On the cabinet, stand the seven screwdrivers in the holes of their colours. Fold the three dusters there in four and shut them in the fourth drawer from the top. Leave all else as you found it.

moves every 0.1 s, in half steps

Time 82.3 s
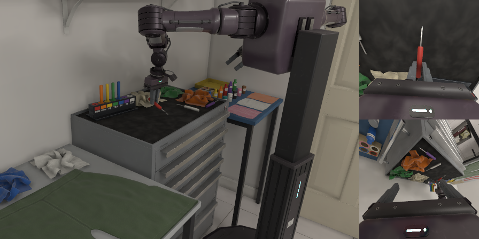C522 R576591676428567483523500403110e697520670 L481624611492599507436500423013e481524536

L412468473523506526500
L416466476523506526500
L423466476524504528500
L432468480524502528500
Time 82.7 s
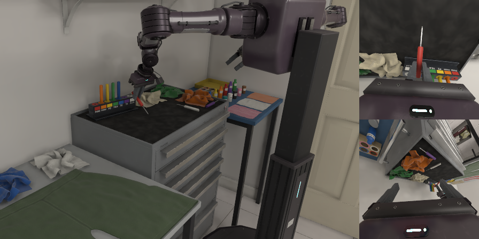C522 R576591676428567483523500403110e697520670 L459616605471592527432500426013e487523516

L440470483524502528500
L444470485526502527500
L446470484526502527500
L446468482524498528500
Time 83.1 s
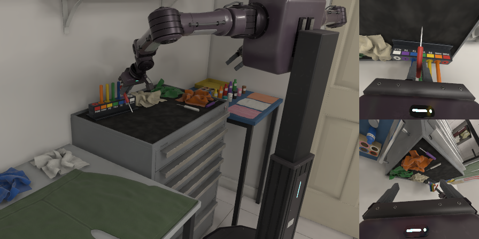C522 R576591676428567483523500403110e697520670 L445610601454577544431500427013e494523503

L446466482523494526500
L446466482523492526500
L446464482524490528500
L447462479523488529500
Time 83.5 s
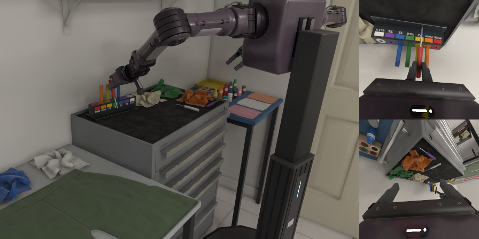C522 R576591676428567483523500403110e696520670 L433603597437557553436500423013e498523497

L449462478522488527500
L449462478522486527500
L451464481519486526500
L458482491515490524500
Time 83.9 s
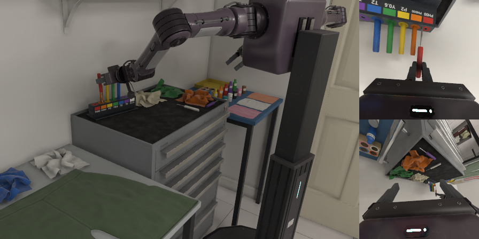C522 R576591676428567483523500403110e696520670 L421595592422535553444500417013e497524499

L470502500513494520500
L486506503509498511500
hold
hold
